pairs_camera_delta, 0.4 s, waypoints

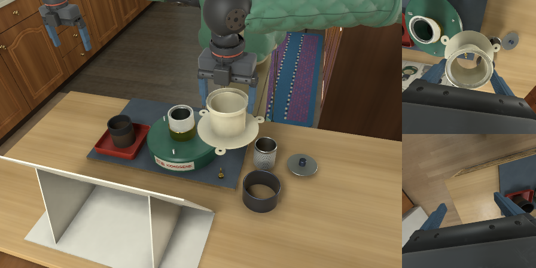R -411 -287 987, 6 73 68, 94 19 -29, 110. L 60 -70 700, 6 73 68, 94 19 -29, 96. Camera 663, -6 -73 -68

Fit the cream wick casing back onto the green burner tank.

R: position x=+0 y=+0 z=+0 rotation rx=-0.1 ry=+0.0 rz=+0.1 | L: position x=-107 y=-64 z=+47 rotation rx=+0.1 ry=+0.0 rz=+0.1 grip=-10
